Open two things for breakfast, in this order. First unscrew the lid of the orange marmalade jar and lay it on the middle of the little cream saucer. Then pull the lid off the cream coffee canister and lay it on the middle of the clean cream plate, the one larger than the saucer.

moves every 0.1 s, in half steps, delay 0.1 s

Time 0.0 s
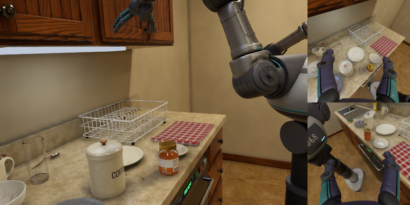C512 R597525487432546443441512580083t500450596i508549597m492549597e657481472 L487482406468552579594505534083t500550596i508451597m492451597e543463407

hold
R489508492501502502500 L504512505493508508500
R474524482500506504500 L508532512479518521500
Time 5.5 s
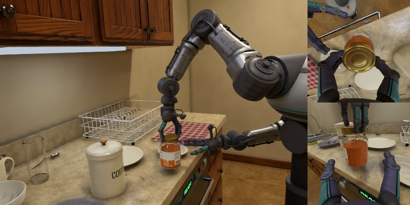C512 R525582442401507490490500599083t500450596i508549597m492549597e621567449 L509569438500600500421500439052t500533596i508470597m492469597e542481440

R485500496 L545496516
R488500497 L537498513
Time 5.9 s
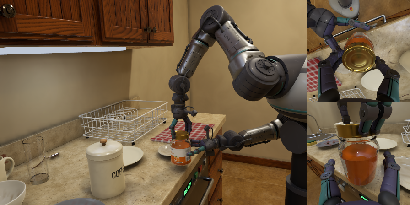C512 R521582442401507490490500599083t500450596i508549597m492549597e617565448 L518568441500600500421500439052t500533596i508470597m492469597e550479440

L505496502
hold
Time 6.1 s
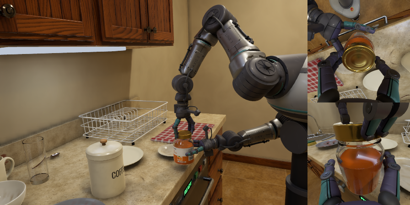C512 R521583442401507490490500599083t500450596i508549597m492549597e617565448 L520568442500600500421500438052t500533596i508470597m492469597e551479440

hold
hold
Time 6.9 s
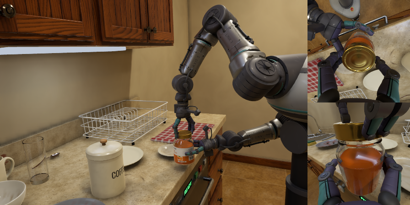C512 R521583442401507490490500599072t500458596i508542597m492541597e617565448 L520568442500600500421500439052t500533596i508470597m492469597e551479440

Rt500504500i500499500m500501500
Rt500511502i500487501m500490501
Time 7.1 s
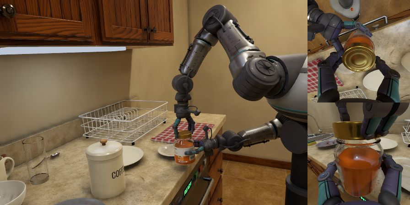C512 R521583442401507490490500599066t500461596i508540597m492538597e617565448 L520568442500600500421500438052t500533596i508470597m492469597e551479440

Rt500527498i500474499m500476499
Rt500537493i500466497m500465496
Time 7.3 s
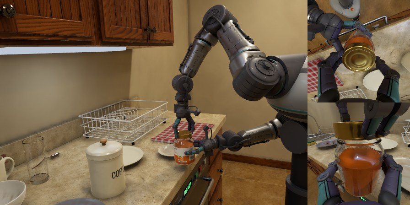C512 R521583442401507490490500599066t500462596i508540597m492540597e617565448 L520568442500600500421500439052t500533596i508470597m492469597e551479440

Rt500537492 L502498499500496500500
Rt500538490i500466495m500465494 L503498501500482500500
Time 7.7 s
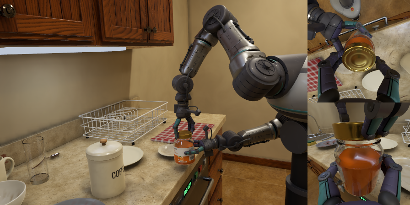C512 R521583442401507490490500599063t500464597i508539597m492538597e617565448 L520568442500600500424500435052t500533596i508470597m492469597e551479441

L500498500502424499500
L500498500500408500500i500530492
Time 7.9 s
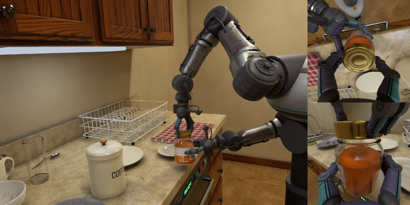C512 R521583442401507489489500599063t500464596i508539597m492538597e617564449 L520568442500600500437500422052t500533596i508471596m492469597e552480441

L500496500500398500500e509506505
L500496500500394500500e502500499
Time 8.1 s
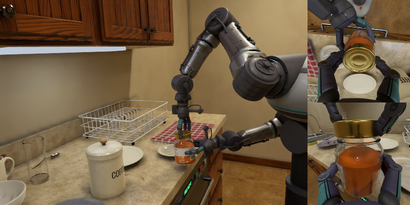C512 R521583442401507488488500599063t500464596i508539597m492538597e617564449 L520568442500600500465500406051t500533596i508471596m492469597e554481443

L502498499500392500500e499500498
L502498499500394500500e496498497
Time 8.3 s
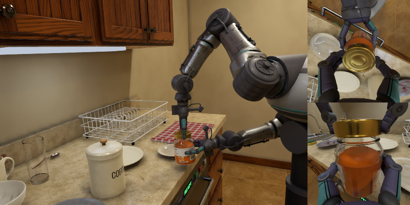C512 R521583442401507489489500599063t500464596i508538597m492538597e617565448 L520568442500600500502500400051t500533596i508471597m492469597e554481443

L502498499501394502500e493498495
R501498502498502501500 L499498498501394502500i500531490m500535489
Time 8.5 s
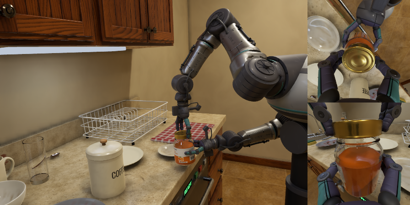C512 R521583441401507489489499599063t500463596i508538597m492537597e617565448 L520568442501600499539499408051t500532596i508470597m492468597e554481443

L499498498501394502500e500502500
L501498497500394500500e496498497
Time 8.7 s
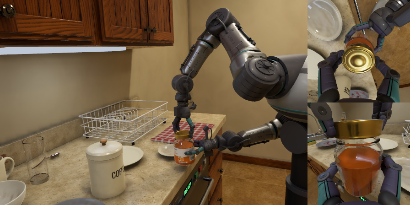C512 R521583441401507490489499599063t500463596i508538597m492537597e617565448 L520568442500600499571499430051t500532596i508470597m492468597e555482443

L501498497500396500500e496498497
L501498497500396500500e497498499
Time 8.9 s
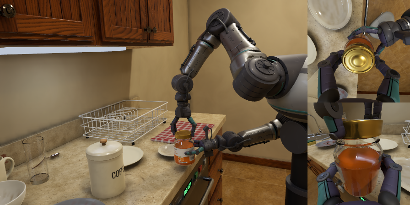C512 R521583441401507490490499599063t500462596i508537597m492537597e617565448 L520568442500600500592499461051t500532596i508470597m492468597e554481443

L503498496501394502500e496498497
L503498496500394500500e500500500
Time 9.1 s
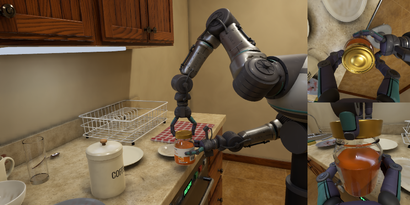C512 R521583441401507490490499599063t500462596i508537597m492536597e617565448 L520568442500600500600500498052t500532596i508470597m492468597e554481443

L503498496500394500500e502502499
L503498496500394500500e499502498
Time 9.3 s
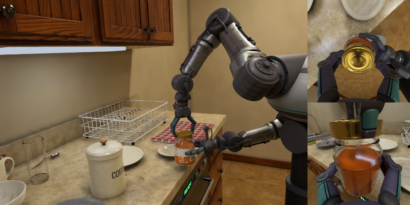C512 R521583441401507490490499599063t500462596i508537597m492536597e617565448 L520568442500600500594500535052t500532596i508470597m492468597e554481443

L505498497501396497500e496498497
L505498497501396497500e497502499
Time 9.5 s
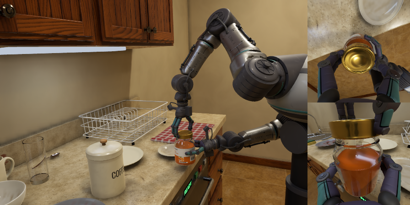C512 R521583442401507490490499599063t500462596i508537597m492536597e617565448 L519568442499600500573501568052t500532596i508470597m492468597e555481443

L504500498501394497500e497500499
L504500498502394499500e496498497
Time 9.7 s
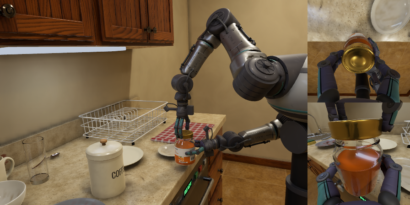C512 R521583442401507490490499599063t500462596i508537597m492536597e617565448 L520568442500600499544501590052t500532596i508470597m492468597e555482443

L504498498502394499500e496498497
L504498500502396499500e496498497
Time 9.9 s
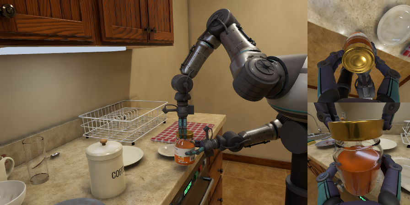C512 R521583442401507490490499599063t500462596i508537597m492536597e617565448 L520568442500600499506501600052t500532596i508470596m492468597e555482443

L503498501502396499500e496498497
L501498502503394501500e496500497
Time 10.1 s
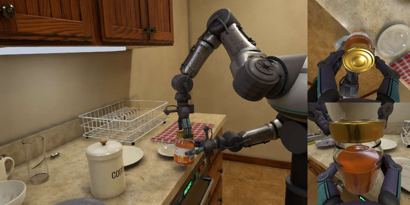C512 R521583442401507490490499599063t500462596i508538597m492536597e617565448 L520568442500600499469501595051t500532596i508470596m492468597e555482443

L500500500503396501500e495500498
L500500500503404501500
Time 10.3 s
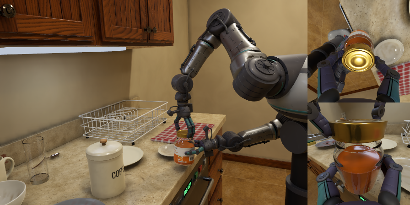C512 R521583442401507490490500600063t500463596i508538597m492537597e617565448 L520568442501600499436501577051t500532596i508470596m492468597e555482443

L500498500501418502500
L501494502500450500500
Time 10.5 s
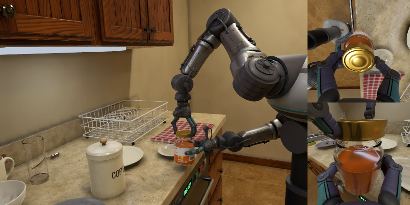C512 R521583442401507490490500600063t500463596i508538597m492537597e617565448 L520568441500600500413500549051t500532596i508470596m492468597e555482443

L501488502
L501488502
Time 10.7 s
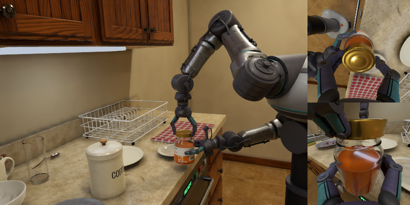C512 R521583442401507490490501600063t500463596i508538597m492537597e617565448 L520568442500600500405500530051t500532596i508470596m492468597e557483444

L502490499
hold
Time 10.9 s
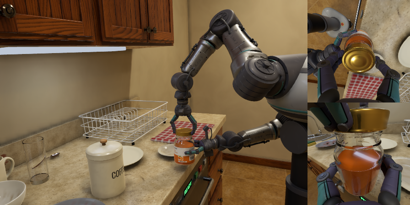C512 R521583442401507490490501600063t500463596i508538597m492537597e617565448 L520566442501600500404501529051t500532596i508470596m492468597e557482444

L500496500500500500500
L500498500
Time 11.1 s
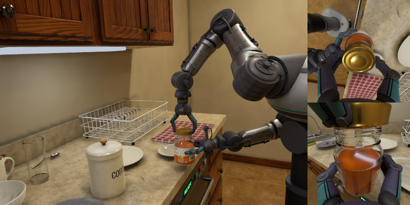C512 R521583442401507490490500599063t500463596i508538597m492537597e617565448 L520566442500600500404500529051t500532596i508470596m492468597e558482444

hold
hold
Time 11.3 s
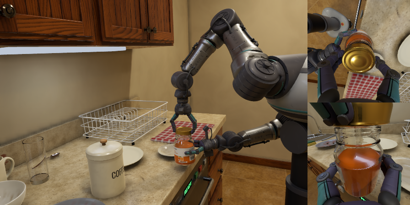C512 R521583442401507490490500599063t500463596i508538597m492537597e617565448 L520565442501600500404501529051t500532596i508471596m492468597e558482444

hold
hold
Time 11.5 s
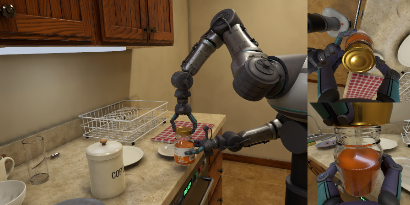C512 R521583442401507490490500600063t500463596i508538597m492537597e617565448 L520565442501600500404501529051t500532596i508470596m492468597e558482444

R502496499
hold
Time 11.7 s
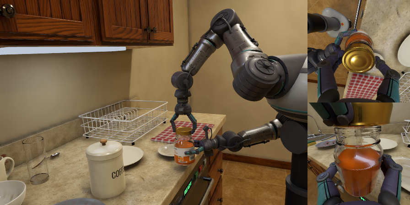C512 R521583442401507490490500600063t500463596i508538597m492537597e617565448 L520565442501600500404501529051t500532596i508471596m492468597e558482444

hold
hold
L498486510500504500500t500468491i500527494m500529493
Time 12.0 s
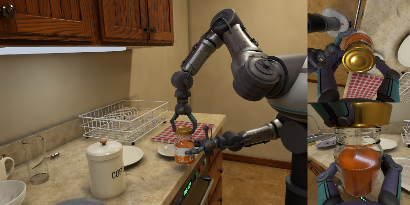C512 R521583442401507490490500600063t500463596i508538597m492537597e617565448 L520565442501600500404501529051t500532596i508471596m492468597e558482444

L493476528500510500500t500471493i500524495m500526494
L485482561501522502500t500474495i500522496m500524495
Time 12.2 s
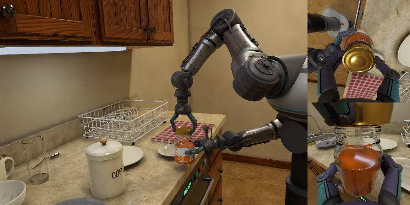C512 R521583442401507490490500600063t500463596i508538597m492537597e617565448 L520565442501600500405501530052t500532596i508470596m492468597e558482444

R500498500 L477494591501532502500t500476496i500520496
L474512603500538500500t500477497i500519497m500523496
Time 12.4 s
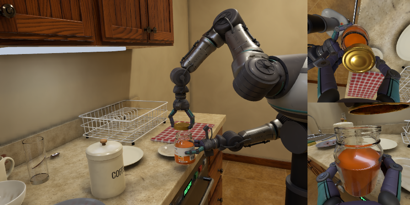C512 R521582442401507490490500600063t500463596i508538597m492537597e617565448 L518562448500600500407500537052t500533596i508470596m492468597e560483444

L475530596500538500500t500478497i500518497m500522496
L483556570500530500500i500517498m500521497
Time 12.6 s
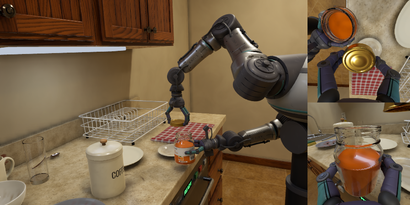C512 R521583442401507490490500600063t500463596i508538597m492537597e617565448 L515563459500600500413500549052t500533596i508471596m492469597e558487447

L488580545500520500500t500478497i500516498m500520497
L494594529500514500500
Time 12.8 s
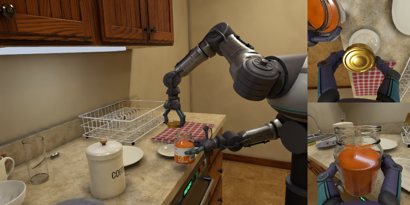C512 R521583442401507490490500600063t500463596i508538597m492537597e617565448 L513569467500600499419501559052t500534596i508471596m492469597e555493450

L495594522501512502500t500479498m500519497
L496576515503510501500
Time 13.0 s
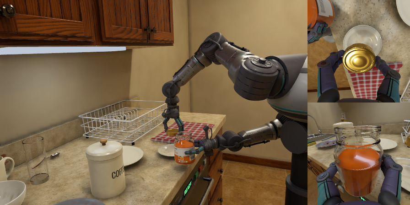C512 R521583442401507490490500600063t500463596i508538597m492537597e617565448 L512579471500600499423501563053t500534596i508471596m492469597e551500453

L496554511502508499500
L498528505
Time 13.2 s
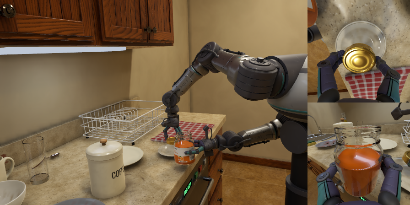C512 R521583442401507490490500600063t500463596i508538597m492537597e617565448 L512588473500600500425500567053t500534596i508471596m492469597e548507454

L501510502
hold
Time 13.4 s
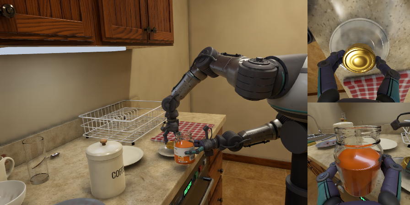C512 R521583442401507490490500600063t500463596i508538597m492537597e617565448 L512591473501600500427501568053t500534596i508471596m492469596e547510454

Li500514498m500518497
hold
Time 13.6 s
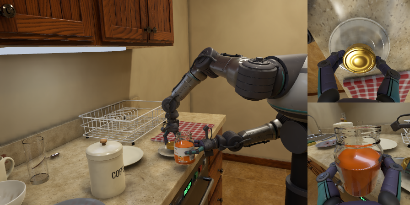C512 R521583442401507490490500600063t500463596i508538597m492537597e617565448 L512592473500600500426500568053t500534596i508471596m492469596e547510454

hold
L500508500
L500516500
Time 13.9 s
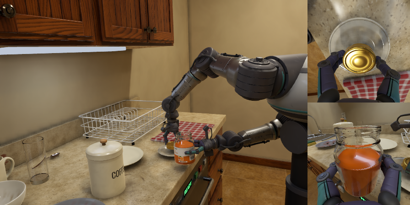C512 R521583442401507490490500600063t500463596i508538597m492537597e617565448 L512592473500600500426500568053t500534596i508471596m492469596e547510454

L500518500
L500516500
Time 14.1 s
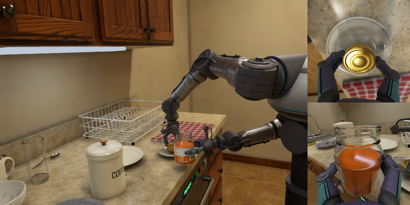C512 R521583442401507490490500600063t500463596i508538597m492537597e617565448 L512594473500600500426500568053t500534596i508471596m492469596e546511454

L502514499
Rt500539490i500468495m500467494 L502510499
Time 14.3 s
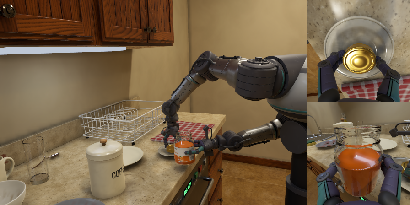C512 R521583442401507490490500600063t500463596i508538597m492537597e617565448 L512596474501600500426500568053t500534596i508471596m492469596e546513454

hold
hold
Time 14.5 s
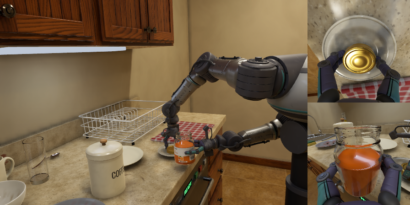C512 R521583442401507490490500600063t500463596i508538597m492537597e617565448 L512597473500600500426500568053t500534596i508471596m492469596e546514454

hold
L500504500t500489500i500507500m500509500
Lt500501500i500500501m500500501
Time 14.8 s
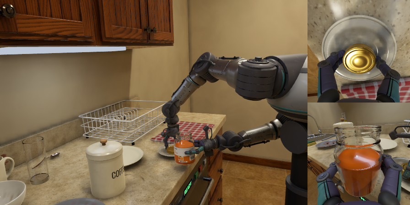C512 R521583442401507490490500600063t500463596i508538597m492537597e617565448 L512597474500600500426500568053t500534596i508471596m492469596e546514454

Li500499500m500499500
L502498499
Lt500501500i500500499m500500499
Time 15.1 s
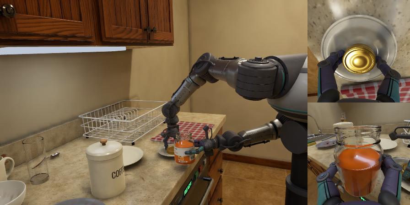C512 R521583442401507490490500600063t500463596i508538597m492537597e617565448 L512597474501600500426501568055t500535596i508470597m492467597e546514454

L500494500t500501500i500499500m500499500
L501482497t500505500i500495500m500495500
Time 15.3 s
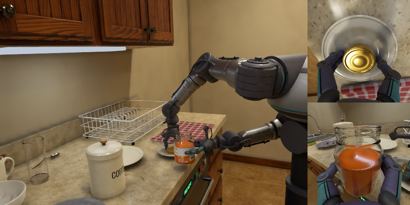C512 R521583442401507490490500600063t500463596i508538597m492537597e617565448 L512597474500600500426500568057t500536596i508469597m492467596e546514454

L502464495t500508499i500490500m500492500
L503434492500508500500t500506500m500493500
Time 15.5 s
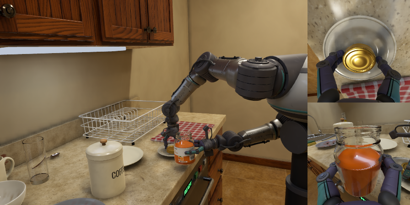C512 R521583442401507490490500600063t500463596i508538597m492537597e617565448 L512595473500600500426500568059t500537596i508468597m492465596e546513454

L505406491500518500500t500502500
L504390489500522500500i500497500e532422485
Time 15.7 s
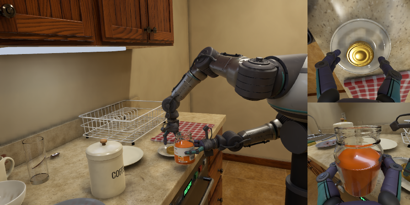C512 R521583442401507490490500600063t500463596i508538597m492537597e617565448 L512589473500600500428500569070t500542596i508461597m492460596e547508454

L504386485499526503500
L509394472498530505500
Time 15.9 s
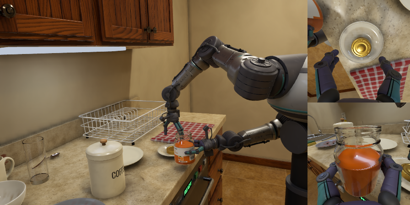C512 R521583442401507490490500600063t500463596i508538597m492537597e617565448 L512578472500600500434500575072t500542596i508459596m492459596e550499452

L516408455498536510500e534416455
L524438433493542523500e538416444
